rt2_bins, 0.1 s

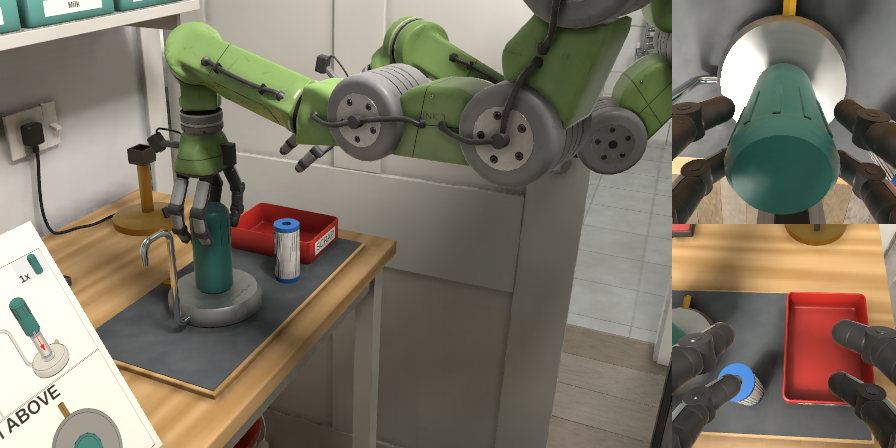R 529 -95 222, 71 6 -71, 7 -100 0, 57, tips 18 -37 146, 18 37 147, -18 37 147, -18 -37 146. L 593 86 146, -1 0 -100, 6 -100 0, 59, tips 18 37 147, 18 -37 146, -18 -37 146, -18 37 146. Base. Camera 0 884 592, 40 -82 -41, -90 -44 1

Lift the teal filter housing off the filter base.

0 128 128 128 128 128 128 138 128 128 128 128 128 128 128 128 128 128 128 128 128 128 128 128 128 88 136 128 128 128 128 128 128 128 128 128 128 128 128 128 128 128
